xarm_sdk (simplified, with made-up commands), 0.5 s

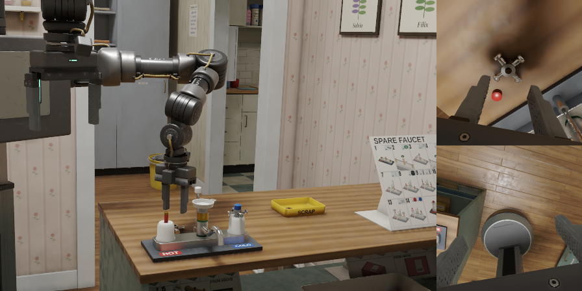R 598 -156 398, 0 0 -100, 0 -100 0, 110. L 365 357 76, 1 0 -100, 98 20 1, 48. Base. Camera 1434 -717 550, -64 75 -19, 76 65 4
right.set_servo_cartesian([598.1, -155.8, 397.9, 180.0, 0.0, 0.0])
right.set_gripper_position(850)
left.set_servo_cartesian([365.1, 357.3, 76.3, 179.7, 0.2, 101.4])
left.set_gripper_position(370)
base.move(0.0, 0.0, 0.0)

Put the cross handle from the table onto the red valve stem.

right.set_servo_cartesian([599.3, -156.6, 397.2, 180.0, 0.0, 0.0])
left.set_servo_cartesian([362.1, 360.8, 51.8, 179.8, 0.2, 109.2])
